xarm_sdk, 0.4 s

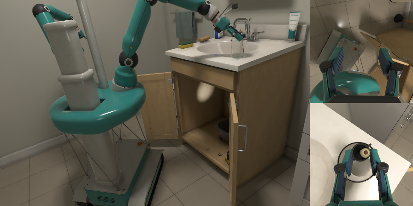R 166 -780 970, -8 -72 -69, -99 10 0, 32. L 445 305 954, 21 -24 -95, 53 -79 32, 65. Camera -986 -673 1185, 85 30 -43, 26 -96 -14
right.set_servo_cartesian([166.2, -779.6, 970.4, 179.7, -46.6, -95.5])
right.set_gripper_position(282)
left.set_servo_cartesian([444.8, 305.2, 954.2, 161.2, -2.2, 34.4])
left.set_gripper_position(579)

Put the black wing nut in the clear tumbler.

right.set_servo_cartesian([166.7, -778.9, 967.3, 179.7, -45.1, -95.4])
right.set_gripper_position(0)
left.set_servo_cartesian([444.8, 305.2, 954.3, 161.3, -2.2, 34.4])
